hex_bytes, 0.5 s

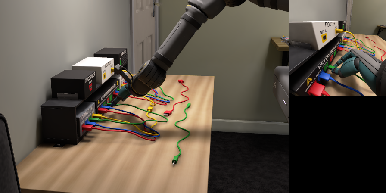R -100 364 1197, -70 70 16, 22 -1 98, 0, tips 13 32 104, 13 47 106, 6 37 53. Base. Camera 1165, 0 28 96, 100 1 0

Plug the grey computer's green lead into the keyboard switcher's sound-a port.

8387DF838800800800FFF800800800800800800800800800800800800
